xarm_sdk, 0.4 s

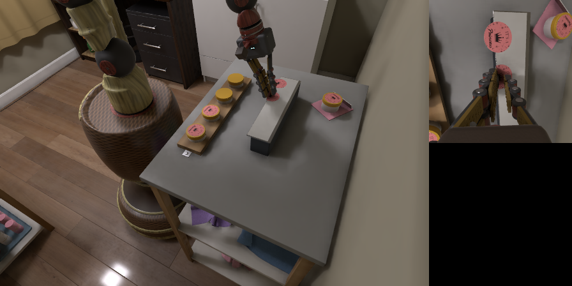R 543 -74 92, 32 -13 -94, 87 -35 35, 12. Base. Camera 476 -729 601, -12 64 -76, 99 10 -7
arm.set_servo_cartesian([542.9, -74.2, 92.3, 159.6, 0.0, 67.8])
arm.set_gripper_position(75)
base.move(0.0, 0.0, 0.0)

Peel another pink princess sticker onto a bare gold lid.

arm.set_servo_cartesian([536.8, -71.1, 86.9, 159.6, 0.0, 67.8])
base.move(0.2, 0.1, 0.0)
